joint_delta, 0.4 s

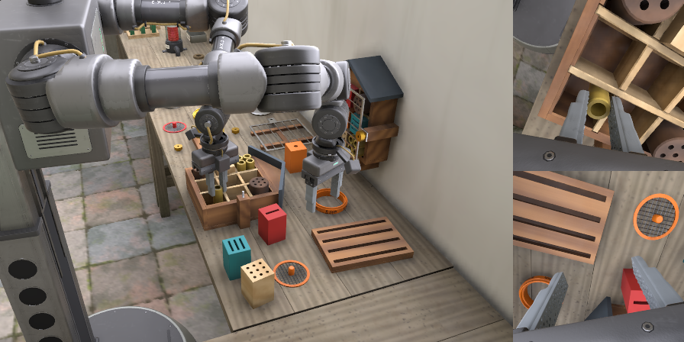R joints 97 20 -116 83 -68 9 34, 581 -197 948, 0 0 -100, -87 -49 0, 74. L joints 92 -8 -118 109 -63 -7 -44, 363 -10 886, 0 0 -100, 93 37 0, 23. Torso joints 799. Base. Camera 231 -1013 1585, 19 82 -54, 97 -23 0

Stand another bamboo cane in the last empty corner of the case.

L500500500500500500500515 B500500500
